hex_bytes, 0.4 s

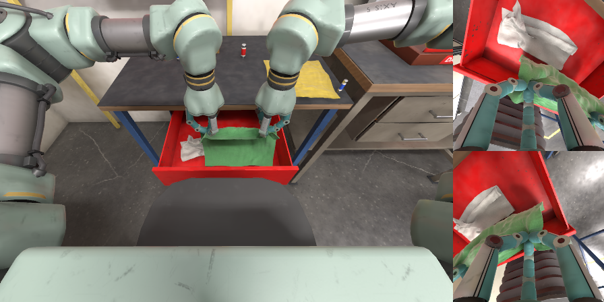R 114 345 309, 0 100 0, 50 0 -87, 3, tips 0 -9 144, 7 5 143, -8 6 143. L -55 344 309, 0 100 0, 50 0 87, 0, tips 0 7 144, 10 -6 144, -5 -3 143. Base. Head 0 55. Camera 1185, -1 83 56, 100 1 0

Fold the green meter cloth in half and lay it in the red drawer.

726980657800800800FFF800800800800800800800800800730677656800800800FFF800800800800800800800800800800800800800800
